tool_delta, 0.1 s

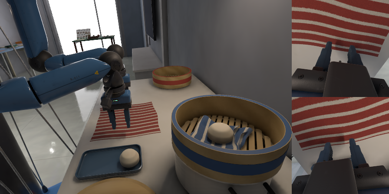R -120 340 518, 0 100 0, 100 0 5, 41. L -143 346 732, 0 100 0, -100 0 -8, 39. Base. Camera 390, -4 42 91, 100 9 0

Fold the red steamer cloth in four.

R504496506500500497499 L500500500 B500500500
